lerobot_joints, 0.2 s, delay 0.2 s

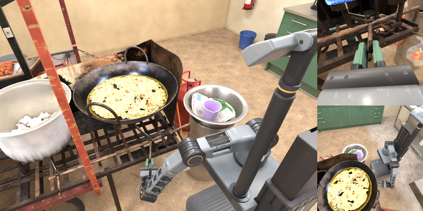R joints -78 88 62 -79 96 -32, 334 422 52, 91 -41 1, -41 -91 6, 16. Torso joints 441. Camera -340 658 1064, 70 -31 -64, -41 -91 -1
{"j1.pos": -78.4, "j2.pos": 88.2, "j3.pos": 62.5, "j4.pos": -78.9, "j5.pos": 96.5, "j6.pos": -31.9, "grip.pos": 17, "t1.pos": 441.3}

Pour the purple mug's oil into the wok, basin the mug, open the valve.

{"j1.pos": -78.4, "j2.pos": 87.9, "j3.pos": 62.9, "j4.pos": -78.8, "j5.pos": 96.0, "j6.pos": -55.4, "grip.pos": 0, "t1.pos": 441.4}
